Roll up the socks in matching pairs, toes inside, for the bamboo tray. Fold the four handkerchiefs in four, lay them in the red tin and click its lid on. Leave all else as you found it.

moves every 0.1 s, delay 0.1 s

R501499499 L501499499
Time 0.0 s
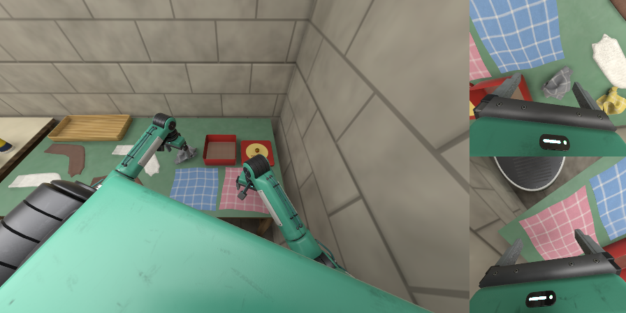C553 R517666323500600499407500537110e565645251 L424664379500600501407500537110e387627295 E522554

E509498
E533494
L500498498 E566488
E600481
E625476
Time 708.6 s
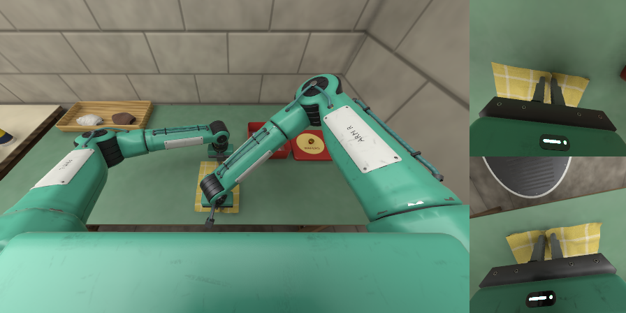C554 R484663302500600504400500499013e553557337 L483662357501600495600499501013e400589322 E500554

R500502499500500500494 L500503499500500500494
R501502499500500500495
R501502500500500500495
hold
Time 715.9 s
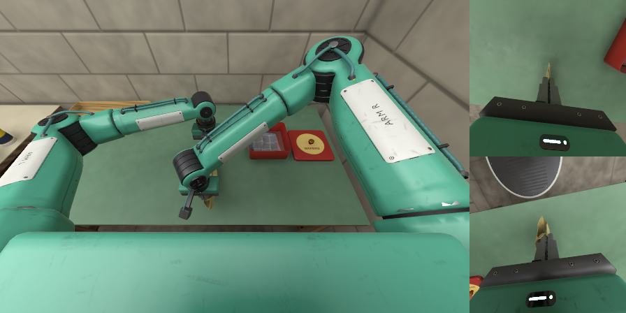C554 R473632302499600504400499499002e550538335 L472631357500600494600500501002e388573321 E500554

R497492498 L497492499
hold
hold
hold
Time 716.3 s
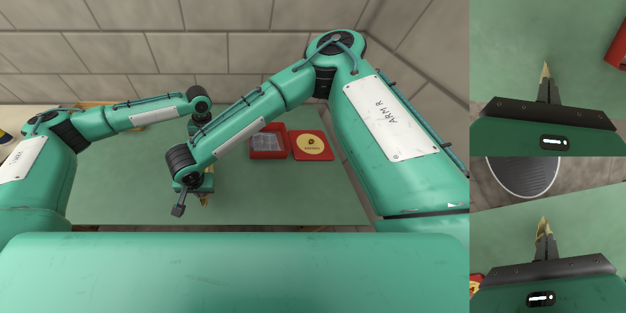C554 R470628302499600504400499499002e548535335 L470627357500600494600500501002e387571320 E500554

hold
hold
R501499499 L501500500
hold
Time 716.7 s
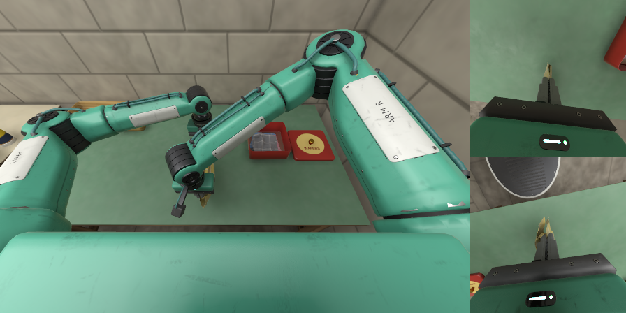C554 R470628302499600504400499499002e548535335 L470627357500600494600500501002e387571320 E500554

hold
hold
hold
hold
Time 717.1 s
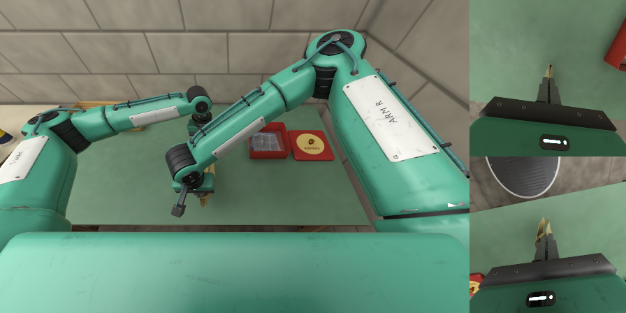C554 R470628302499600504400499499002e549535335 L470627357500600494600500501002e387571320 E500554

hold
hold
hold
hold
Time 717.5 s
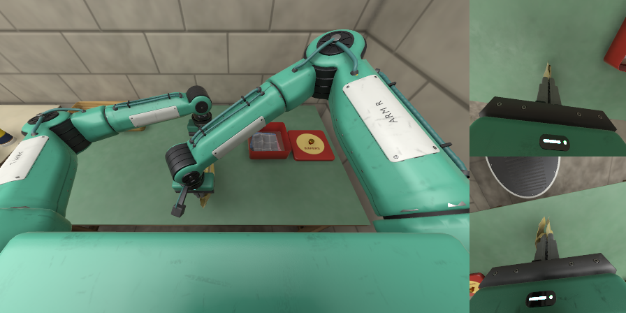C554 R470628302499600504400499499002e549535335 L470627357500600494600500501002e387571320 E500554

hold
hold
hold
hold
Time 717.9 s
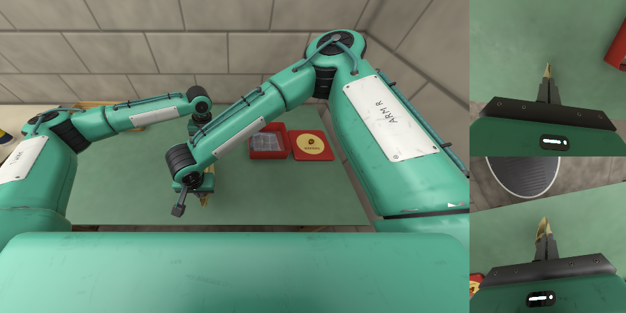C554 R470628302499600504400499499002e549535335 L470627357500600494600500501002e387571320 E500554

hold
hold
hold
hold
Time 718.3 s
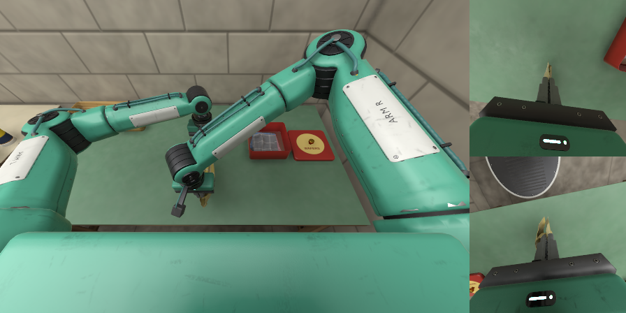C554 R470628302499600504400499499002e549535335 L470627357500600494600500501002e387571320 E500554

R501503495 L501502496
R501506492 L501505492
R501509489499500499500 L501507489
R502510488 L501509488
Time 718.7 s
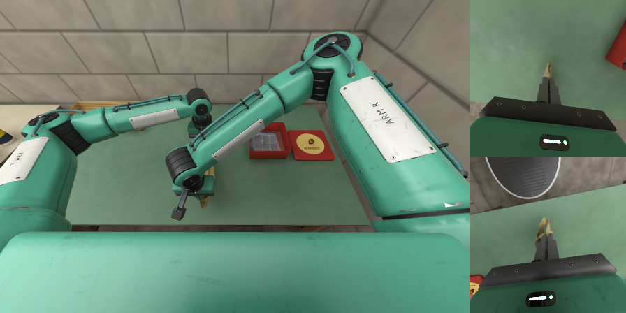C554 R470630300500600504400500499002e548536335 L470629355500600494600500501002e386572320 E500554

R502511490 L502510490501500500500
R502511492 L503510493
R505512495500500501500 L505510496501500502500
R508512497500500503500 L508511498500500503500
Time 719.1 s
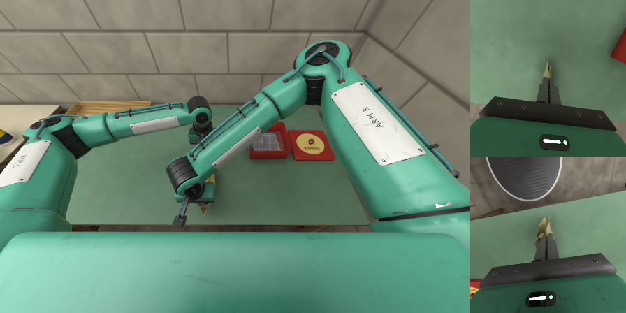C554 R471635297500600503400500499002e545540335 L470633352500600495600500501002e385575319 E500554

R513511498500500505500 L513511499500500505500
R517511499500500506500 L517511499500500506500
R520511499500500507500e526506503 L520511499501500507500
R521511499500500507500 L520511500501500507500
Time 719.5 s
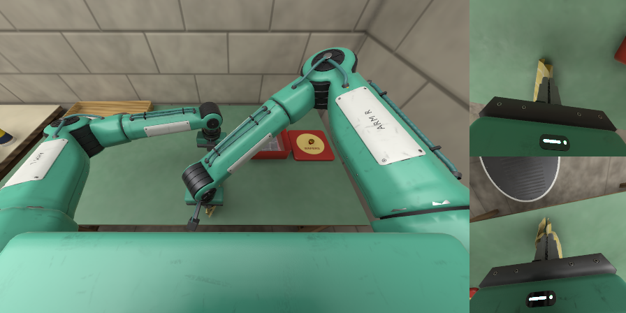C554 R476640296493600503400493499002e551543336 L476638351492600494600508501002e392577322 E500554

R520511499500500507500 L520510499501500507500
R519511499499500507500 L519510499501500507500
R518510498499500507500 L518511499501500506500
R517510498500500506500 L517511500500500506500
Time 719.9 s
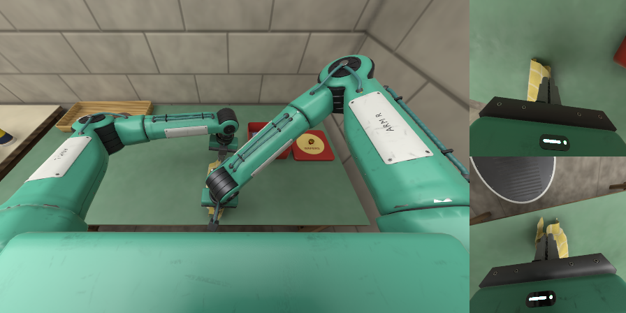C554 R484645297483598503402483499002e563547337 L484643352482598495598518501002e404579327 E500554

R516511498500500505500 L516511499500500506500e528503507
R516511499500500506500 L516510499501500506500e528501507
R517511499500500506500 L516510499501500506500
R517511499500500506500e530510495 L516510499500500505500
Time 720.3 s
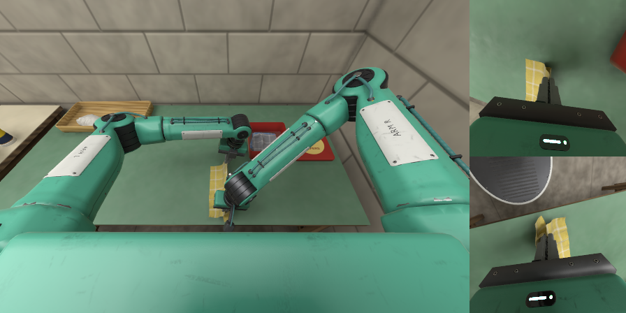C554 R491649296474597503403474499002e575553337 L490648352474596495596526501002e416580330 E500554

R515510499500500505500e525510494 L515510500500500505500
R513510498500500505500e525510494 L513509500501500505500
R513510498500500504500e525512493 L512509499501500504500
R512509499500500504500e522511492 L512508499500500504500
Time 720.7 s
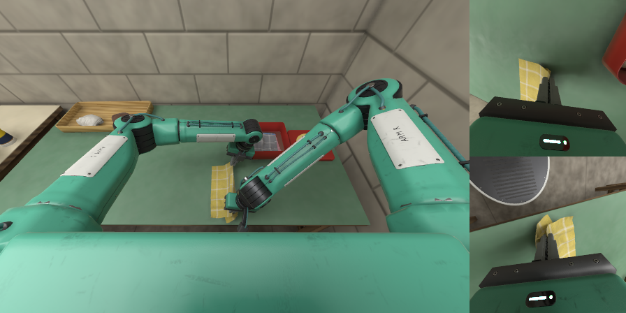C554 R497654296467594503406467499002e586558334 L496653352466594495594534501002e426582331 E500554

R511508499500500503500e520508493 L511509499500500504500
R510508499500500503500 L510508499500500503500
R509508499500500503500 L509508499501500502500
R508508498500500503500 L508507499501500502500
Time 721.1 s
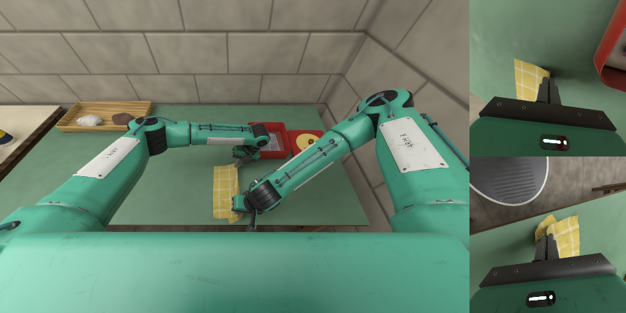C554 R502658297462592503407462500002e595563331 L501657352462592494592538501002e434584331 E500554

R507507498 L507506499500500502500
R505505499500500501500e512509493 L504504500500500502500
L502502500
hold
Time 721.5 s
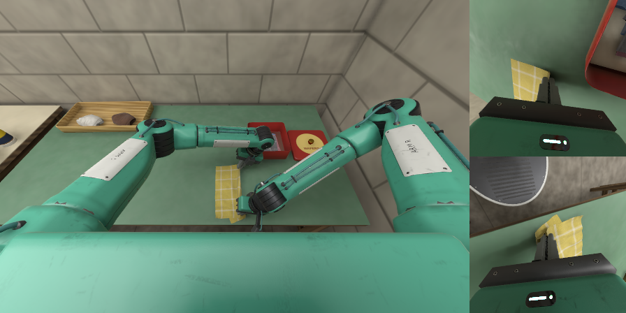C554 R505661297460591503408460500002e601567328 L504660352459591495591541501002e440586331 E500554

hold
hold
R500494501500500495500 L500493498500500495500
R501489504500500490500 L500487498500500490500
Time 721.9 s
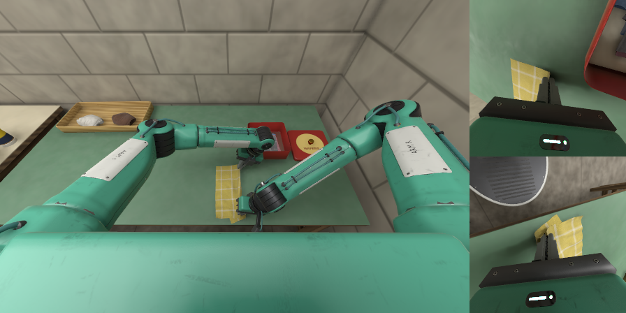C554 R505661297460592503408460500002e602568328 L504660352460591495591540501002e440586331 E500554

R499486505500499488500 L499485498500500488500
R499486504501500489500 L500486498500500488500
R503490502501500492500 L504490498500501492500
R508494500500500496500 L508494498500500496500
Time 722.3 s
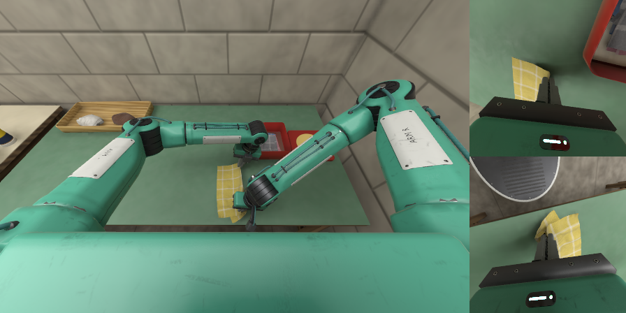C554 R505656299475597504403475499002e593558333 L505654351475597495597525501002e431585331 E500554

R513496499500500498500e505488499 L513496498500500498500
R515497499500500498500e510489498 L515497499500500498500
R513498499e515497496 L514497499
R510498499e517504494 L510498499500500499500
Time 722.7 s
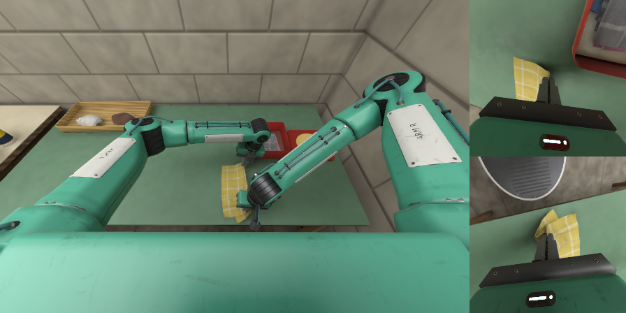C554 R510654299479598503402479499002e593553333 L510653351479598495598521501002e432585331 E500554

R506499498e510503496 L505499499
hold
hold
hold
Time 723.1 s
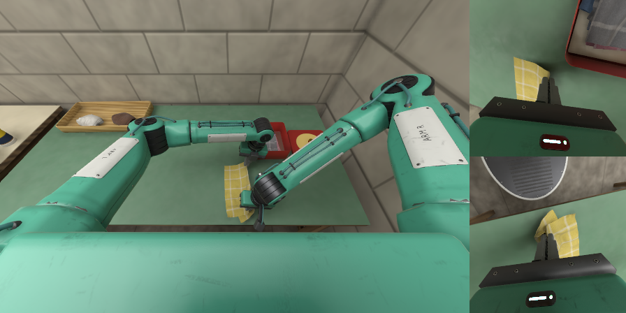C554 R512654299479598503402479499002e597554331 L512652351479598495598521501002e435585331 E500554

L500499499
hold
hold
R498499499
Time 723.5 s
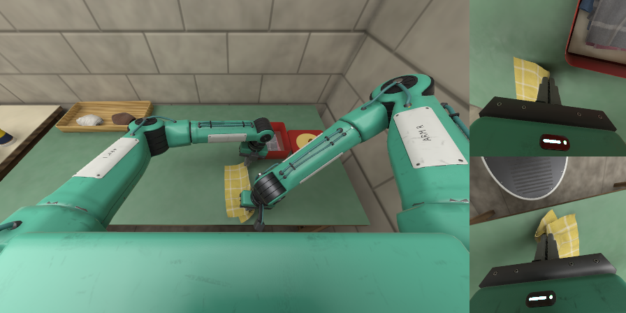C554 R512654299479598503402479499002e597554331 L512652351479598495598521501002e435585331 E500554

hold
R499500499 L499499499
hold
hold
R501504499500500497500 L500501499500500499500
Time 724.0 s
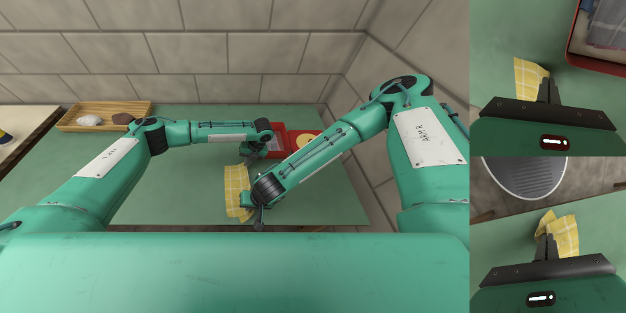C554 R512654299479598503402479499002e597554331 L512652351479598495598521501002e435585331 E500554

R502510499500500493500 L501504499500500497500
R502514500500500490500e485513505 L501507499499500496500
R503516500500500490500e487518503 L501507499499500496500
R503514499500500491500e488515503 L501506499500500496500
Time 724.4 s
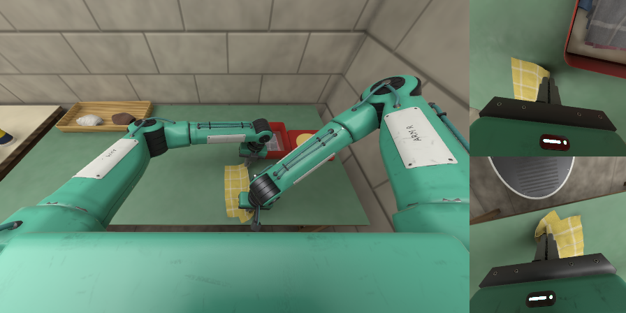C554 R513658299487599503401487499002e593557333 L513654351482598494598518501002e434586331 E500554

R502510499500500493506 L501504499
R501504499 L500502499500500498500
L500500499
hold
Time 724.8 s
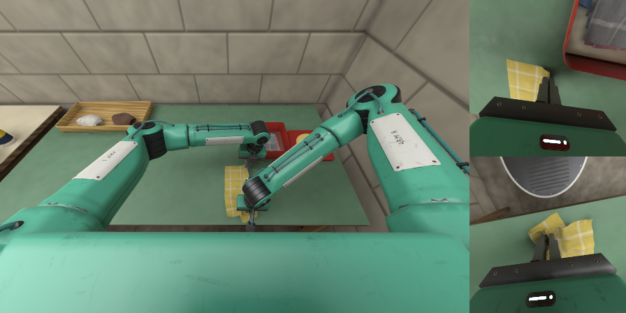C554 R514662299497600503400497499007e588561334 L513657351486599494599514501002e433588330 E500554

R499499499500500500507
hold
hold
R500500498
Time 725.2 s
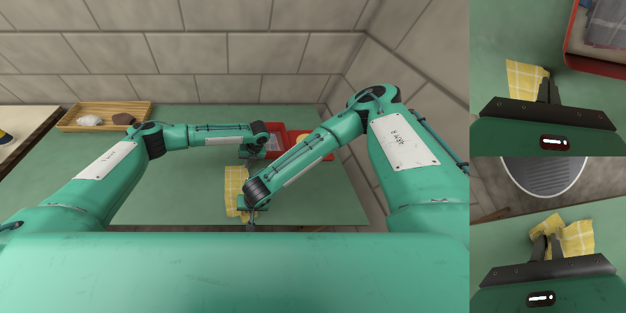C554 R514662299497600503400497499014e588561334 L513657351486599494599514501002e432588330 E500554

R500500496
R500500494
R500499493
R500499493
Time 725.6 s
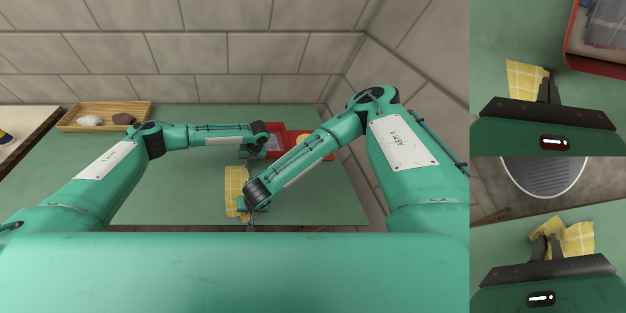C554 R514662298497600503400497499014e588562334 L513657351486599494599514501002e432588330 E500554

R499499495
R499499497
hold
hold
R500500499
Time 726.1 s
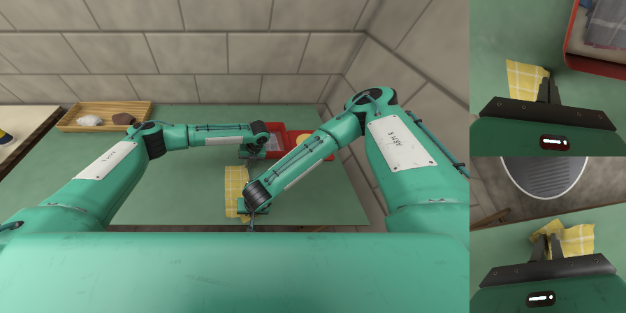C554 R514662296497600503400497499014e587563334 L513657351486599494599514501002e433588330 E500554

hold
L499499499
L498499499
hold
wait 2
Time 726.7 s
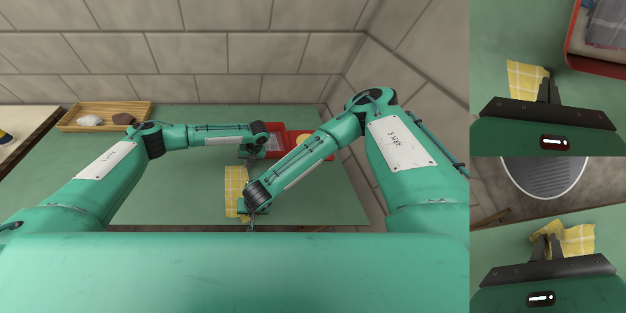C554 R514662296497600503400497499014e588563334 L513657351487599494599514501002e432588330 E500554

R499499499501500500496 L500499499
R498500499501500500493
R498500498500500500493
R498500499500500500495
hold
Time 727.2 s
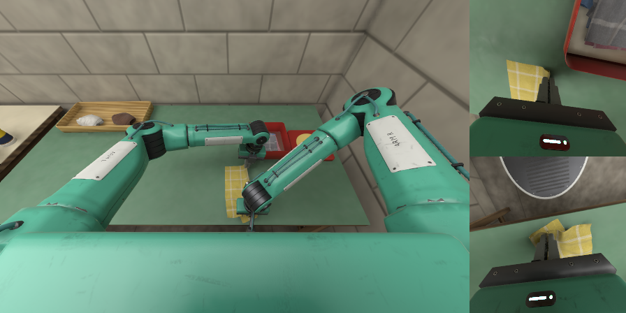C554 R514662296497600504400497499004e587563334 L513657351486599494599514501002e432588330 E500554

hold
hold
hold
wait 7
R498494499500500501500 L498495499
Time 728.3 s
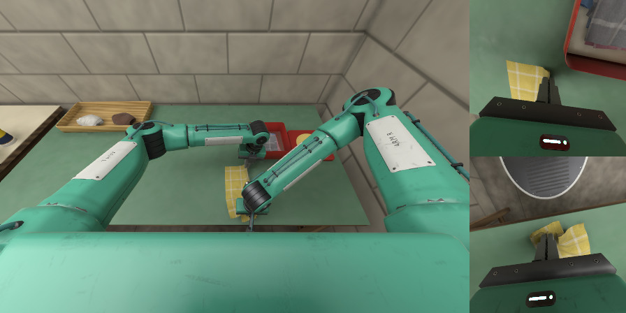C554 R514662296497600504400497499002e587563334 L513657351486599494599514501002e432588330 E500554

R497488499 L497491499500499499500
R496483499500500501500e501487501 L496488499501499498500
R495480499500500501500e500485501 L495486499501500497500
R494478499500500502500e501484500 L494485499500500497500
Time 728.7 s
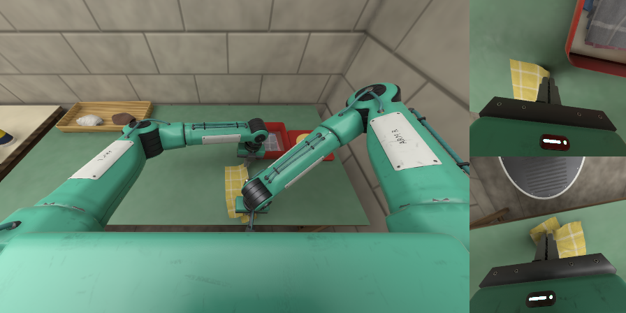C554 R513657296495600504400495499002e587560334 L512653351488599495599512501002e430587330 E500554

R494478499 L495485499500500497500
R496482499 L496488499500500498500
R497487499500500501500 L497491499500500498500
hold
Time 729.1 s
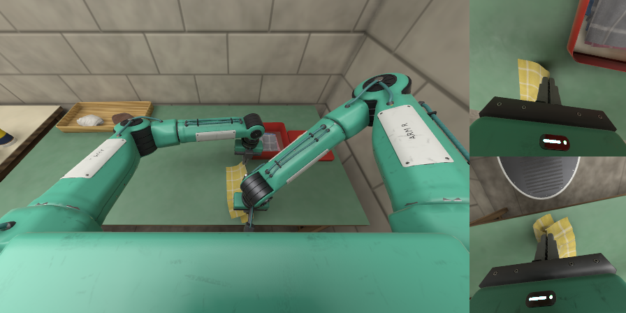C554 R511650296493600504400493499002e588555334 L510648351492600495600508501002e426585330 E500554

hold
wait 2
R499499499
hold
R499498499 L499498499
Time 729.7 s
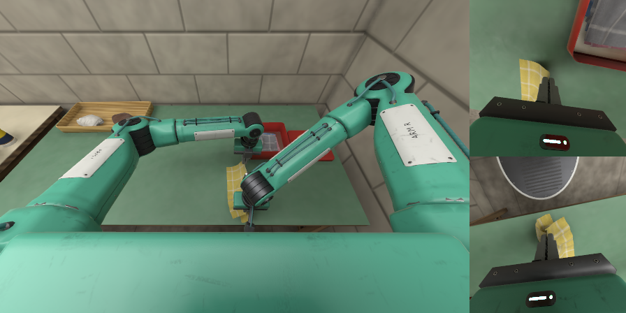C554 R510649296493600503400493499002e588554334 L510647351493600495600507501002e425585330 E500554

R497495499500500499500 L497495499500500499500
R494491499500500498500 L494491500500500498500
R490487499500500497500 L490487500500500497500
R488484499500500497500 L488484499500500497500
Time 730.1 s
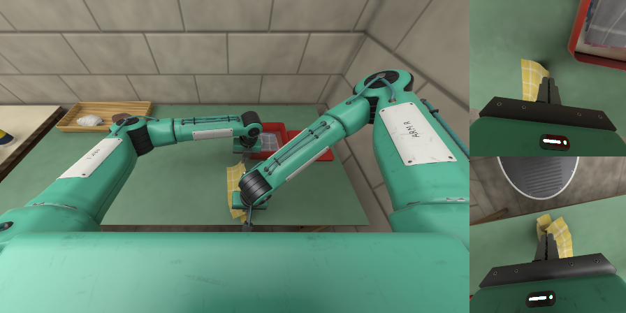C554 R509647296494600503400494499002e586552335 L508646351494600495600506501002e422584330 E500554

R486482499500500497500e481485503 L487482499500501497500
R485482498500500497500e480485503 L486481499500501497500
R484483498500500498500e481487502 L484483500500500498500
R483485499500500498500 L483485500500500498500
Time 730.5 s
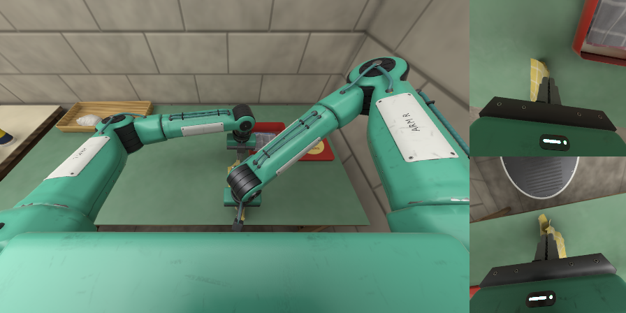C554 R504639296499600503400499499002e578546336 L503638351498600495600502500002e415581330 E500554

R482487499 L482487499
R479488499 L480488500
R476489499 L477488500
R474490499 L474489499e477490494
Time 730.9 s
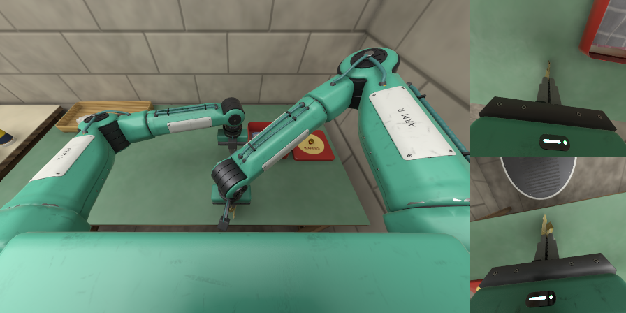C554 R496634296500600503400500499002e570543337 L496633351500600495600500501002e407578328 E500554

R472490499 L472490499
R472490499 L472490499
R475491499 L475491500
R478492499 L477492500
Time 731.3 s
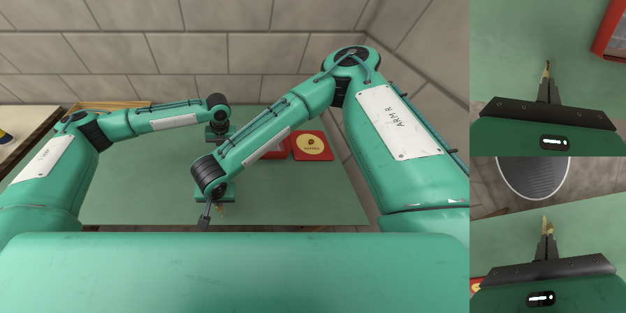C554 R485630296501600503400501499002e560542337 L484629351500600495600500501002e397575325 E500554

R483494499500500501500 L482494499
R488496499 L488495499
R494498499 L494497499
hold
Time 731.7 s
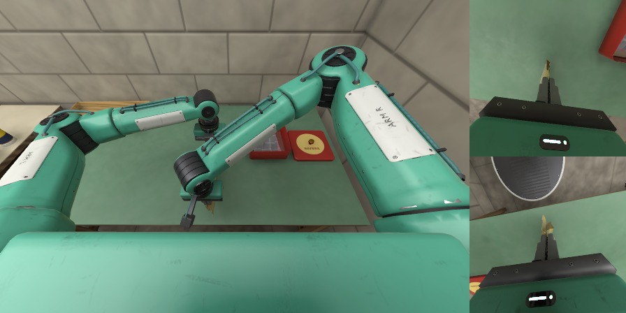C554 R477628296500600503400500499002e554542337 L477627351500600495600500500002e390574322 E500554

R501499499
hold
hold
hold
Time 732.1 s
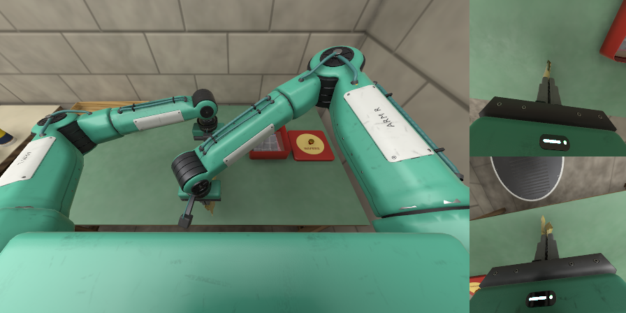C554 R476628296500600503400500499002e553542336 L475626351500600495600500500002e389573321 E500554

L502499500
R502499499
hold
hold
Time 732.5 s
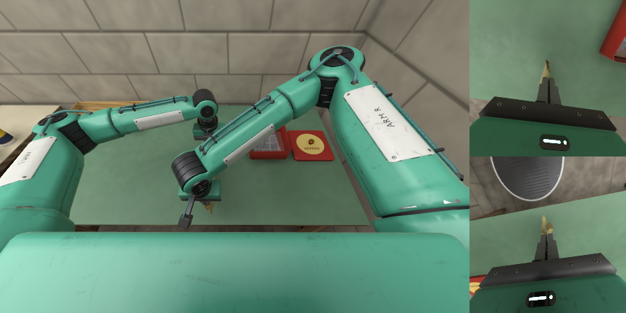C554 R476627296500600503400500499002e553542336 L476626352500600495600500500002e390574322 E500554

hold
hold
hold
hold
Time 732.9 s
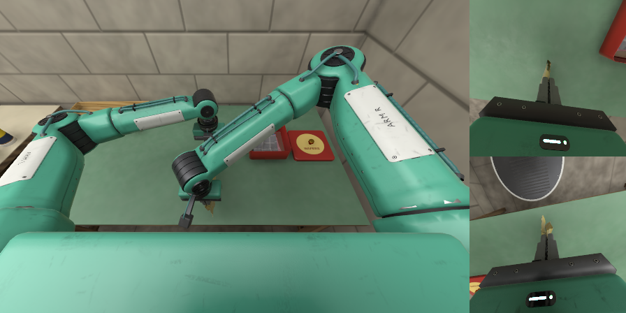C554 R476627296500600503400500499002e553542336 L476626352500600495600500500002e390573322 E500554

hold
hold
hold
hold
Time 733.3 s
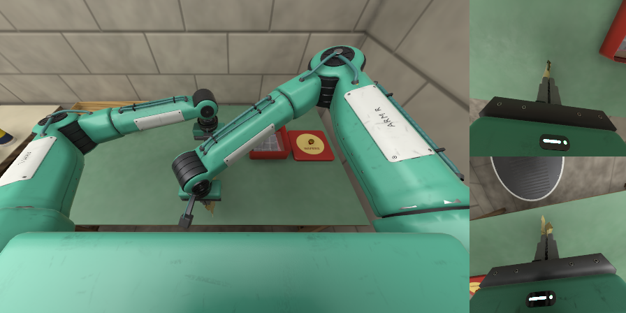C554 R476627296500600503400500499002e553542336 L476626352500600495600500500002e390573322 E500554

hold
hold
hold
R501500498 L501499500
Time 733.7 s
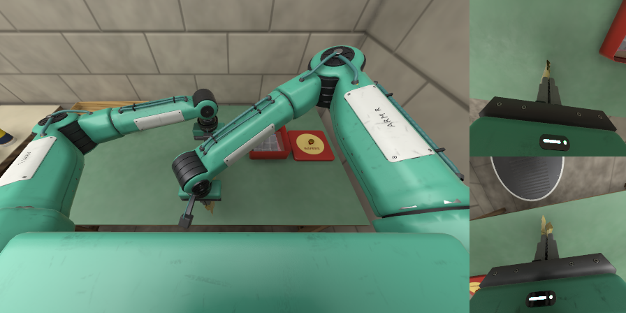C554 R476627296500600503400500499002e553542336 L476626352500600495600500500002e390573322 E500554

R500500498 L500500501
R500501498e497498499 L499500502500499500500
Re498497499 L499500502
R500500498500500500500
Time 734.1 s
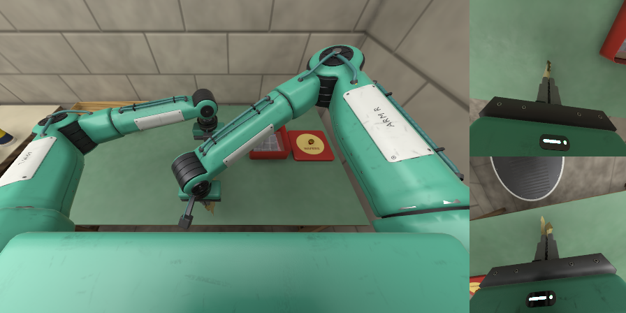C554 R476628296500600504400500499002e553542336 L475627352500600495600500501002e389574321 E500554

hold
hold
hold
hold
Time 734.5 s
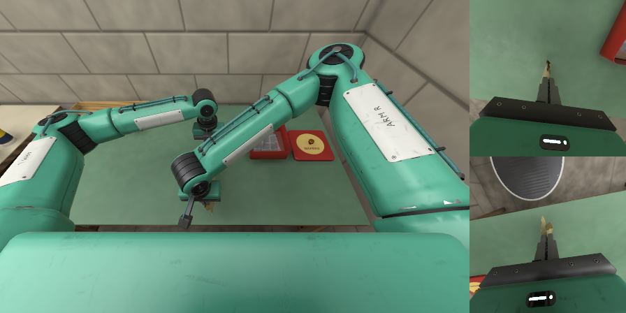C554 R476628296500600504400500499002e552541336 L475627352500600494600500501002e389574321 E500554

hold
R501503497 L501502500
R502508497 L502507499
R503511497 L502511499
R503513498 L503512500501501501500
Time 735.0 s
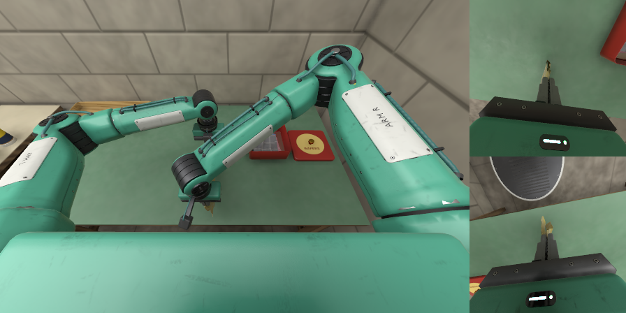C554 R476629296500600504400500499002e552542336 L475628352500600494600500501002e390574321 E500554

R505513498 L506512500501501502500
R509513498499499502500 L509512499501500503500
R513512497500499505500 L513512500501500504500
R517512498500500507500 L517512500501500506500
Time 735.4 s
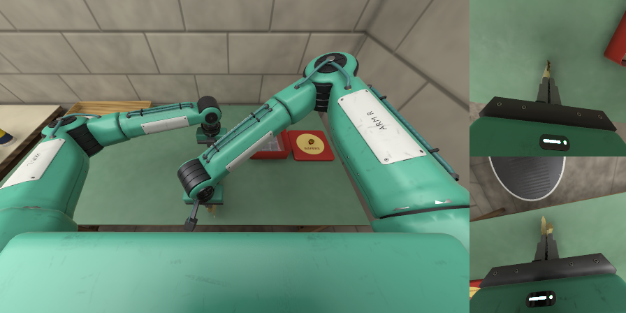C554 R478635296499600503400499499002e554546337 L477634352498600495600502501002e393577322 E500554

R520513498500500507500 L520512499500500507500
R521513498499500507500 L521512500501500507500
R521513498499500507500 L521512500501500507500
R520512497500500507500 L519512499501500507500
